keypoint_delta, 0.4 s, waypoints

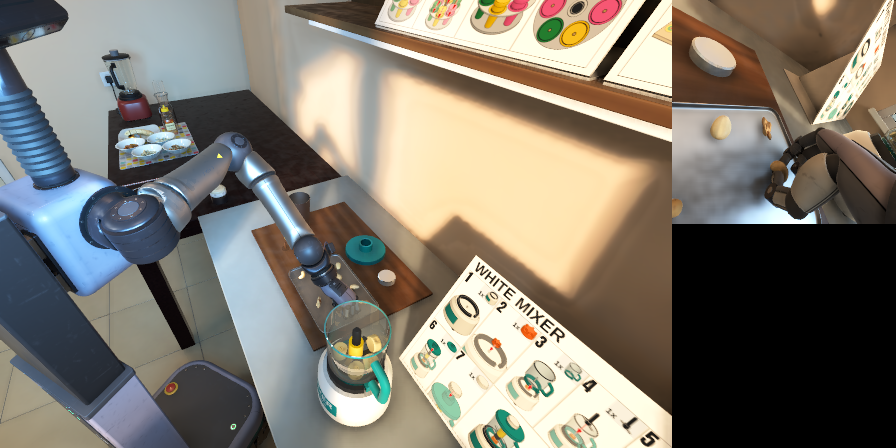R 19 716 534, 0 100 0, 82 0 -57, 2, tips 15 27 90, 16 48 91, 5 36 62, -8 34 55. Base. Camera 726, 0 62 78, 100 1 0

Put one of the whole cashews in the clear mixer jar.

R500493500502500497495500502t500505497i500497498m500500497r500500497 B500500500
